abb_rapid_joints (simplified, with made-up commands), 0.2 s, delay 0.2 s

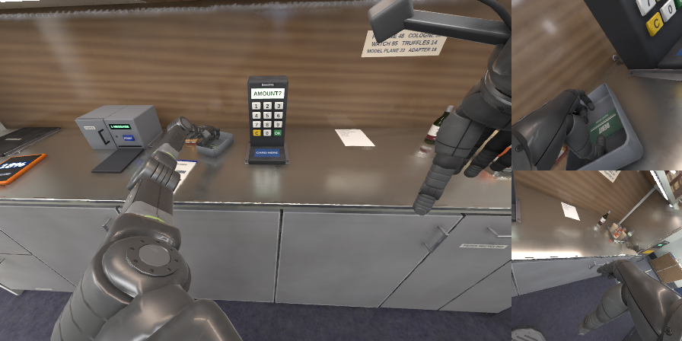R joints 130 10 -80 99 -87 100 -90, 365 58 307, 0 0 -100, 100 0 0, 96, tips 15 -12 123, 21 106 124, 4 106 125, -13 107 122, -28 104 102. L joints 46 68 -7 31 82 -46 -41, 462 822 26, 31 13 -94, -87 -36 -34, 34, tips 14 -13 110, 15 -81 112, 6 -45 65, -10 -42 57, -22 -41 52. Torso joints 295. Camera 70 70 471, 53 61 -60, 74 -67 -3
T_ROB_R: MoveAbsJ [130.4,9.7,-80.1,99.3,-87.1,99.7,-90.0], v10, fine, tool0;
T_ROB_R: g_MoveTo 96.0;
T_ROB_R: Set_thumb [14.9,-12.0,123.1];
T_ROB_R: Set_index [21.1,105.6,124.2];
T_ROB_R: Set_middle [3.9,106.3,125.3];
T_ROB_R: Set_ring [-12.6,106.7,121.6];
T_ROB_R: Set_little [-28.2,104.3,102.2];
T_ROB_L: MoveAbsJ [46.4,67.6,-7.1,30.6,81.6,-45.8,-41.0], v10, fine, tool0;
T_ROB_L: g_MoveTo 34.4;
T_ROB_L: Set_thumb [14.5,-13.5,110.3];
T_ROB_L: Set_index [15.1,-81.0,111.7];
T_ROB_L: Set_middle [6.3,-44.7,64.9];
T_ROB_L: Set_ring [-9.9,-42.3,57.3];
T_ROB_L: Set_little [-21.7,-41.5,52.4];
Set_torso [294.9];

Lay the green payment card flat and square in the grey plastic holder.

T_ROB_L: MoveAbsJ [48.4,71.6,-8.7,37.5,78.0,-50.5,-32.5], v200, fine, tool0;
T_ROB_L: g_MoveTo 39.7;
T_ROB_L: Set_thumb [14.5,-9.8,114.6];
T_ROB_L: Set_index [15.7,-84.5,116.4];
T_ROB_L: Set_middle [6.3,-43.6,73.3];
T_ROB_L: Set_ring [-9.8,-41.3,62.3];
T_ROB_L: Set_little [-21.5,-39.5,55.8];
